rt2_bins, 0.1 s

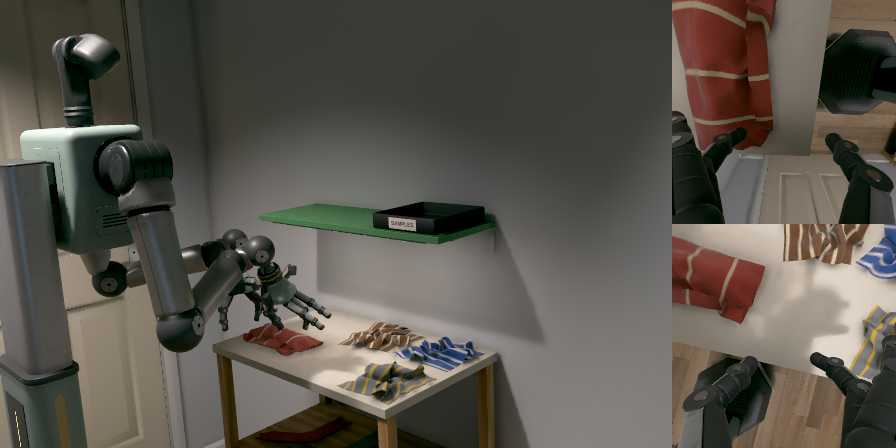R 466 -201 124, 38 2 -93, 33 -94 11, 60, tips 0 -40 145, 23 102 129, 0 38 147, -23 102 129. L 487 63 77, 0 -1 -100, -100 2 0, 92, tips 0 58 146, 23 -103 129, 0 -51 147, -23 -98 133. Base. Camera -607 -1594 701, 66 73 -18, 74 -67 -6

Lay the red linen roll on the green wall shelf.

0 133 131 127 124 132 139 132 128 128 128 128 128 128 128 128 128 128 128 128 132 130 128 127 128 128 103 128 126 128 128 128 128 128 131 128 128 128 128 128 128 128
